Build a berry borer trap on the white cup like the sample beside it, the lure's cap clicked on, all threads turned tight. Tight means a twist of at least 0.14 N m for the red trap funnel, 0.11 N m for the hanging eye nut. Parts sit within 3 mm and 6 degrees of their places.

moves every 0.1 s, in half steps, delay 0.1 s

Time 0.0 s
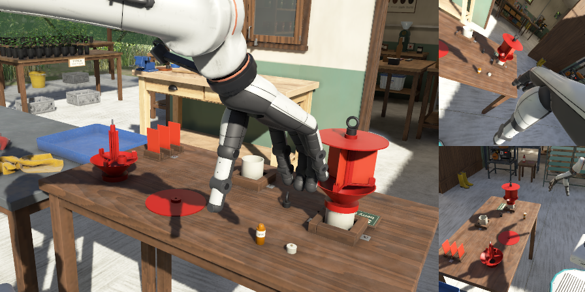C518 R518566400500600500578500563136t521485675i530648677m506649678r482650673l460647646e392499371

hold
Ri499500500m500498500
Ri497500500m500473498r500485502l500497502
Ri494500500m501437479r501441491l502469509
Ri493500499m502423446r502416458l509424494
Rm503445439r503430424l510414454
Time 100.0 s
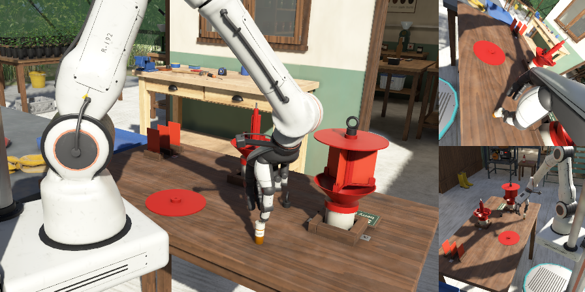C518 R529613478501600496478504597042t522535676i533598678m508598678r486557594l469555585e470474435

R498488475512498503500
R504496465508500503500
R506506464506500504500
R505514472
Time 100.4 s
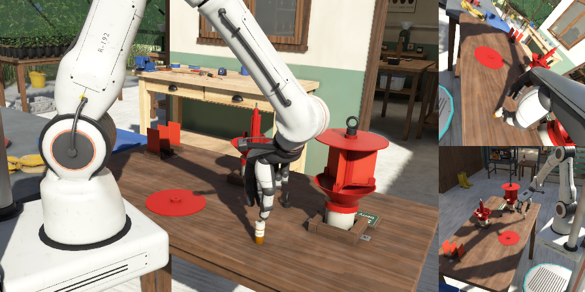C518 R529610474500600505477495597042t522535676i533598678m508598678r486557594l469555585e470474432

R502524486
R501530497500500500500
R500526500
R497520499
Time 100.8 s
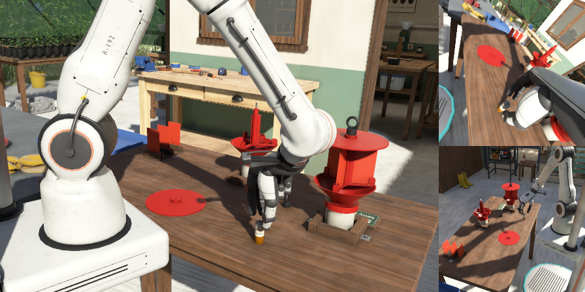C518 R530615471498600507477492597042t522535676i533598678m508598678r486557594l469555585e476476431

R497514499
hold
R500502500
hold
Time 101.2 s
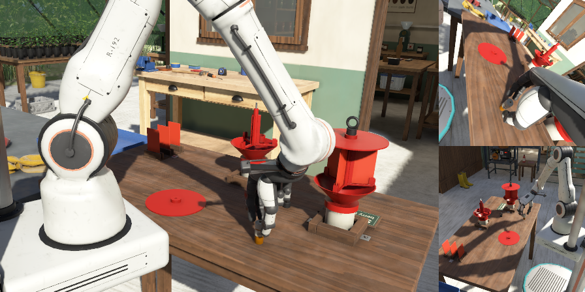C518 R530618471498600507477493597042t522535676i533598678m508598678r486557594l469555585e478477431

hold
Ri500498500m500498500
Rt500504501i500494500m500494500
hold
Ri500494500m500494500
Rt500506500i500494500m500494500
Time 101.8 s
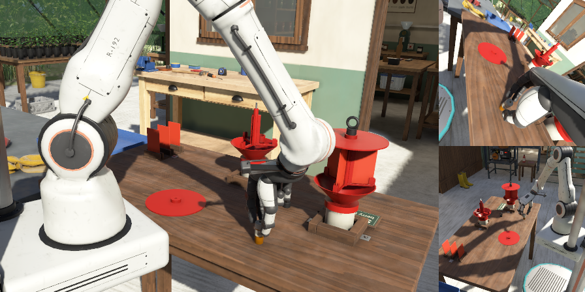C518 R530618471498600507477493597032t522539677i533592678m508592678r486557594l469555585e478477431

Rt500506500i500494500m500494500
Rt500506500i500494500m500494500
Rt499506500i500494500m500494500
Rt499506500i500494500m500494500
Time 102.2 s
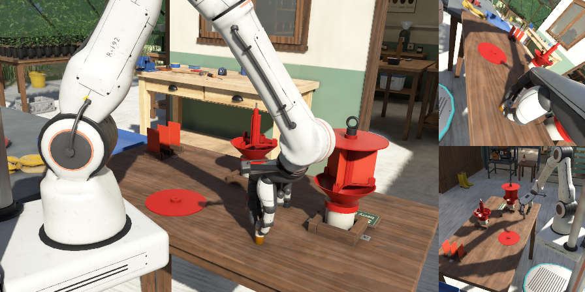C518 R530618471498600507477493597020t522545677i533585678m508586678r486557594l469555585e478477431

Rt500501499i500493499m500498499
Rt501507498i500497499m500497498r500500499l501500499
Rt502514496i499495498m500495497r500500496l501501497
Rt502518495i498495497m500494497l501501496
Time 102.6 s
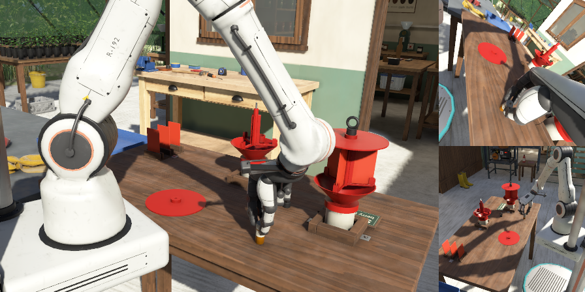C518 R530618471498600507477493597015t521546677i534582679m508583678r486557594l470555584e478477431

R497484499t501514496i498494498r500500496l501501496
R497464499r500500496l501501496
R505438502t501511497i499493498m500494498r500500496
R515414509500498500500t501512497r500501496l500501497
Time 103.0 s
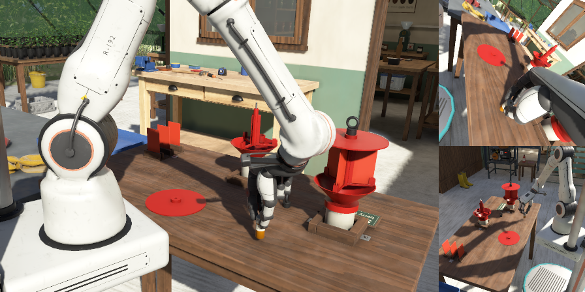C518 R530613471499600507477493597013t522548677i534583678m509583678r486557588l470557579e475476431

R524396514t501514496i499492497m500493497r500501496l500501497
R530390518498498501500t502516495i498491497m500492497r500501496l500501497
R532386519499496503500t502517495r500501496l500501497
R532386519501496502500m499492496r500501497l500501497
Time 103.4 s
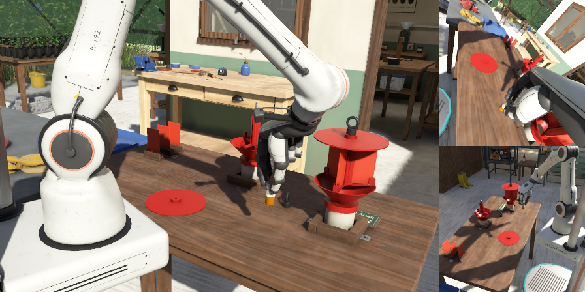C518 R536587474499600507474493596013t521548677i534582678m509583678r486558583l469558575e463472431

R533386520501496502500r500501497
R531386526500496500500r499502498
R531394545498492501500
R530410568499488503500
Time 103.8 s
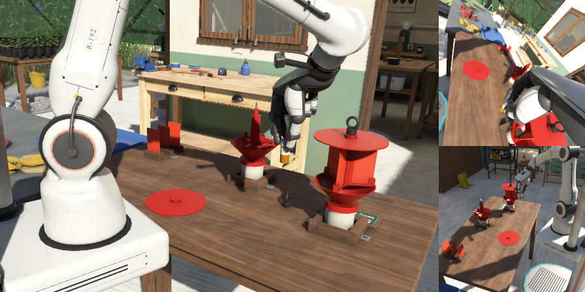C518 R542566479499600507472493596013t521548677i534582678m508582677r486560580l469559573e461471431

R526442593501486502500
R521468611500482500500
R513488619500480500500
R510496622502482499500
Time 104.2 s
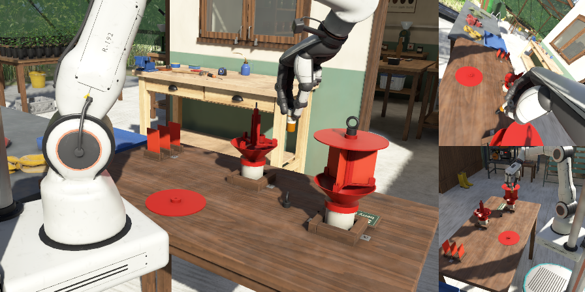C518 R548554500497600505460494591013t521548677i534582678m508582677r486560580l469559573e469474437

R511500624504482498500
R510500622504480498500
R510500620504480498500
R510500622504482498500
